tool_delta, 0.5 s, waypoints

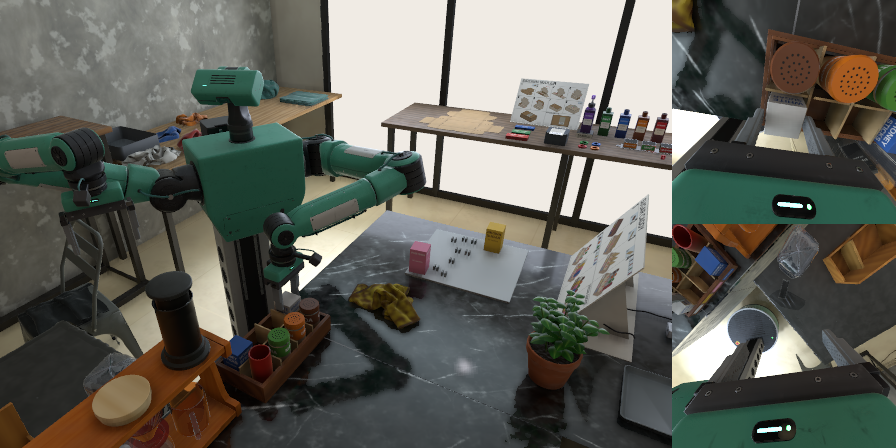R -511 508 858, 0 100 0, -87 0 -49, 110. L -151 769 976, 0 100 0, -52 0 -86, 58. Base. Camera 863, -1 49 87, 100 3 0

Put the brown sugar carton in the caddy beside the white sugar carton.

R500499500500500500500 L544425457500500500508 B500500500
